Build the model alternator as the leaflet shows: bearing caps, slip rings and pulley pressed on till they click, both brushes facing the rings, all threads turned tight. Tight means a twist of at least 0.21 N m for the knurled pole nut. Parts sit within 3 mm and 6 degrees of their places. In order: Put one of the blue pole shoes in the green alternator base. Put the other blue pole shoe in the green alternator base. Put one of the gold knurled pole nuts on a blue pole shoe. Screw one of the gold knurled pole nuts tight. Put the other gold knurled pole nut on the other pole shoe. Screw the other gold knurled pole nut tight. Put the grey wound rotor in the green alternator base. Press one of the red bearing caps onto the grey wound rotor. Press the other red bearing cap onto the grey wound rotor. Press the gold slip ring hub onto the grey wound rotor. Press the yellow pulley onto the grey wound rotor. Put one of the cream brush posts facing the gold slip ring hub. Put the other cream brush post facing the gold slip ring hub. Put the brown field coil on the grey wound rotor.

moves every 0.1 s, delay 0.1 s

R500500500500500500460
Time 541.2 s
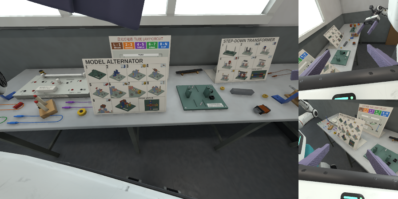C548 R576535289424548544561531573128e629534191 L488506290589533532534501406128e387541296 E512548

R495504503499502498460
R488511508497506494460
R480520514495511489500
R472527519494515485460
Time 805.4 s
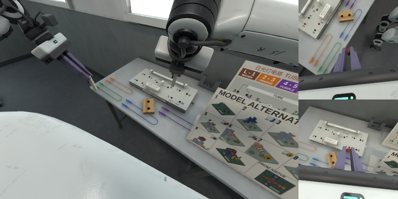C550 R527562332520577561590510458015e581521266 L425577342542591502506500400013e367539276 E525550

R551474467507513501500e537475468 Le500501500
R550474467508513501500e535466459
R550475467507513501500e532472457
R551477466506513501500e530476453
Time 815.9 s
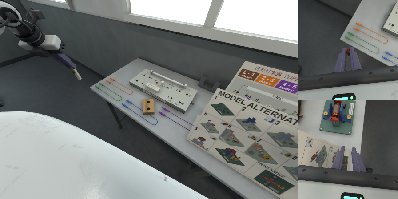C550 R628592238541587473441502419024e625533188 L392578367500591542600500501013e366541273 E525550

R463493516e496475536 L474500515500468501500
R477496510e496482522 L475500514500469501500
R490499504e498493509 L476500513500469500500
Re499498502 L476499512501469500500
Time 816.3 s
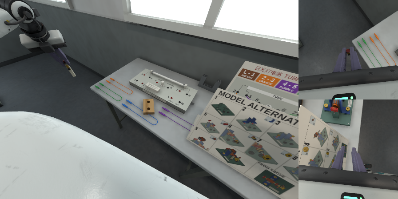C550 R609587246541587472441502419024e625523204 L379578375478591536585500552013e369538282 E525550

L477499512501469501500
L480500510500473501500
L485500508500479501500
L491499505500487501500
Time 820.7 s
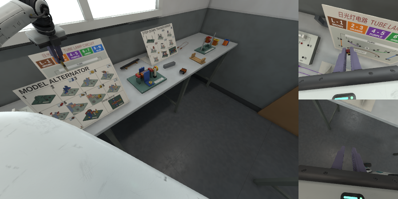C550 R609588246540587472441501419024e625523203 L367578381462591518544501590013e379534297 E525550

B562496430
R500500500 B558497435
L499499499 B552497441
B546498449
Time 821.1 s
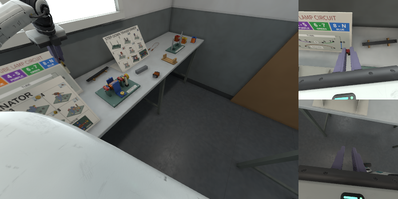C550 R609588246540588472441501419024e624523203 L368578381461590518544501590013e379534297 E525550

B539498457
L499500498 B531499466
R499500500 L498500498 B521500476
B512500486
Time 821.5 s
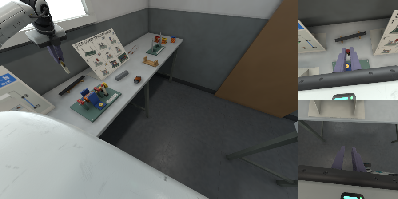C550 R608588246540588472441501419024e624523203 L367578381461590518544501590013e378534297 E525550

R499499500 L497499498
hold
hold
hold
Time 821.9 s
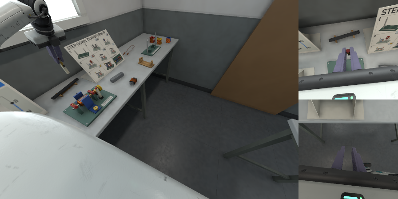C550 R609588247540587472441501419024e624523204 L367577381462590518544500590013e378534297 E525550

R500500500
hold
hold
L511504497
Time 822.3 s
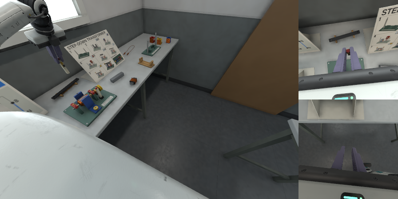C550 R608588246540587472441501419024e624523204 L367577381462590519544500590013e378534297 E525550

L525508494
L539509490
L549508487500500499500
L554509486
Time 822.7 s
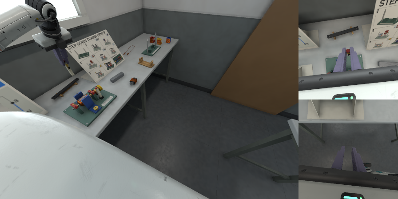C550 R609588246540587472441501419024e624523204 L377580379461590519544500590013e378535296 E525550

L552513487
L536531492
L517549496
L504553499500501499500
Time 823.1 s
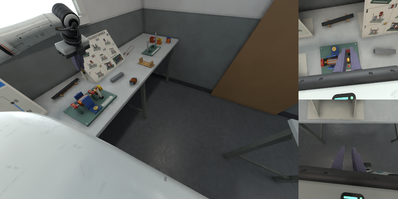C550 R608588246540587472441501419024e624523204 L397588374461590519544500590013e380536299 E525550

L500546500
L500533500
L501522500
L501512500
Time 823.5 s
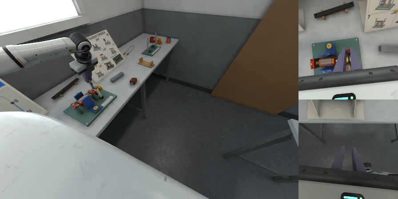C550 R609588246540587472441501419024e624523204 L398606373462590519545500589013e380539299 E525550

hold
hold
hold
hold
L501502502
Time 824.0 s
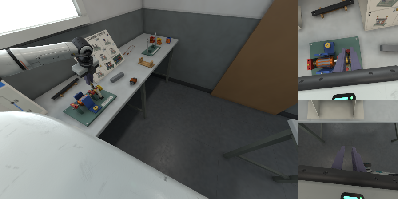C550 R608588246540587472441501419024e624523204 L398611373462591520545499589013e380540299 E525550

L503504503500501500500e503498504
L503504502e502498503
L501501501e501498502
hold
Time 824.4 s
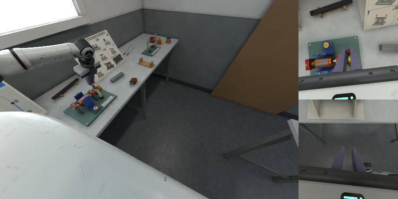C550 R608588246540587472441501419024e624523204 L399612374462591520546499589013e381540300 E525550

hold
hold
L500501500
L500502500499500500500
L500503500
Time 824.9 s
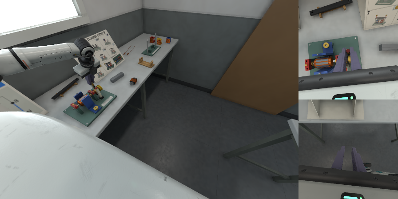C550 R608588246540587472441501419024e624523204 L399612374463591520546499589013e381539300 E525550

L500503500
L500504500
L500505500
L500506499
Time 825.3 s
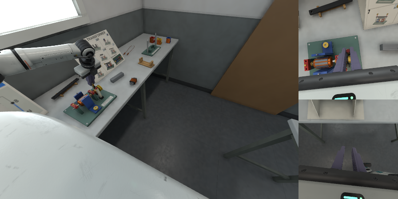C550 R608588246540587472441501419024e624523204 L399614374463591519546500589013e382540301 E525550

L500506500
L500506500
L500505500
L500505500
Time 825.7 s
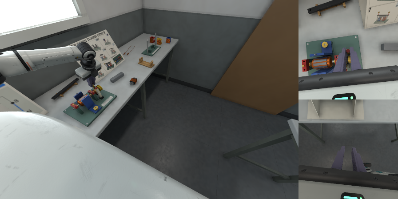C550 R608588246540587472441501419024e624523204 L399616374463591519546500589013e382540301 E525550

L500505500
L500506500
L500507500
L500500500
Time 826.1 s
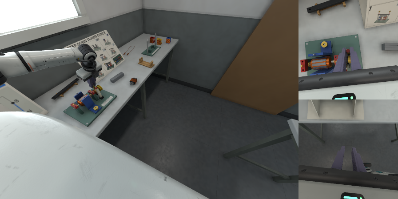C550 R608588247540588472441501419024e624523204 L399618374462591519546500589013e382541302 E525550

hold
hold
hold
hold
hold
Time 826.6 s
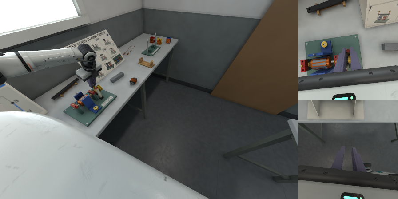C550 R608588246540587472441501419024e624523204 L399617374463591519546500589013e382541301 E525550

L500501500500500500510
hold
hold
hold
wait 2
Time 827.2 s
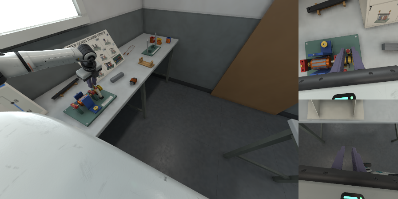C550 R608588246540587472441501419024e624523204 L399618374462591519546500589023e382541301 E525550

L500498500
L504489498
L509478495
L511474494
L510476495
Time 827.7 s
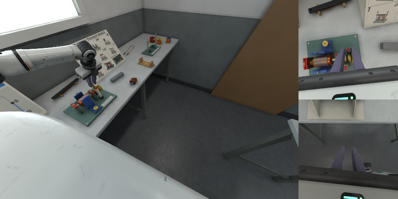C550 R609588246540587472441501419024e624523204 L401613373463591519546500589023e382540301 E525550

L505485497
L502495499
hold
hold
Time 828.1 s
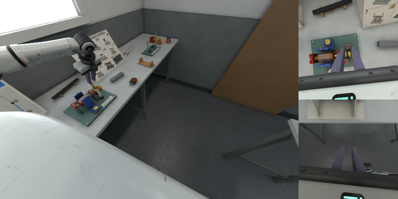C550 R608588246540587472441501419024e624523204 L404606372463591519546500589023e381539301 E525550

L502491502500506500540
L507482505500514500540
L520482514500521500540
L536489524500527500540
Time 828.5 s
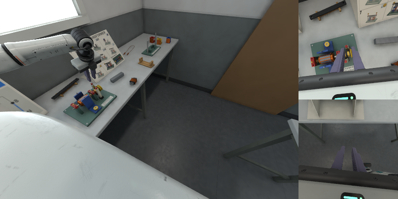C550 R609588246540587472441501419024e624523204 L406601373466591524558500582023e381538300 E525550

L547495531500530500540
L551498533500530500526
Re500500500 L552500532501531500500e522497520
L552500531501531500500e522496518
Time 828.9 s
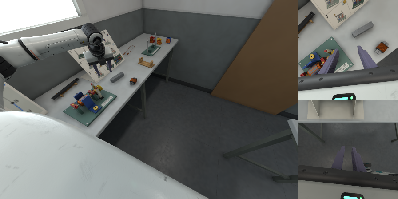C550 R608588246540587472441501419024e624523204 L426599386479591536587501549063e387538306 E525550

L551499530501531499500
L549500529500531499500
L546501527500530500500
L543500524501529500500
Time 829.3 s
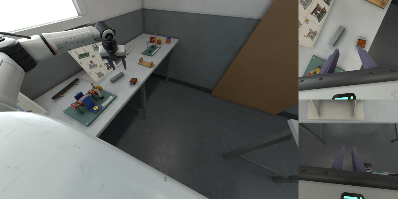C550 R608588246540587472441501419024e624523204 L448599399498591541600500504063e398537314 E525550

L534500519501524499500
L524500514501517499500
L512500507501509499500
L504500502
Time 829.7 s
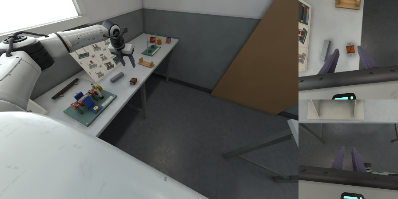C550 R608588246540587472441501419024e624523204 L461599407511591541596500473063e407538320 E525550

hold
hold
L500513499
L500529498
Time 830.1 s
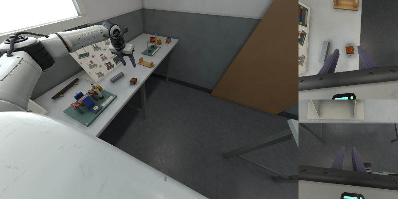C550 R608588246540587472441501419024e624523204 L462600407512590541596500472063e408539320 E525550

L499544498
L500551498
L500547497
L500535497500500501500
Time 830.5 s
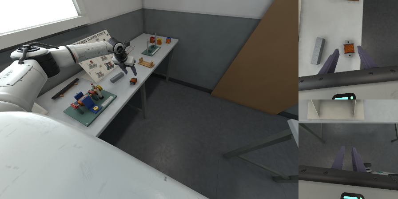C550 R608588246540587472441501419024e624523204 L462619406512591541596500472063e408545320 E525550

L499518499
L500506500500500500500
hold
hold
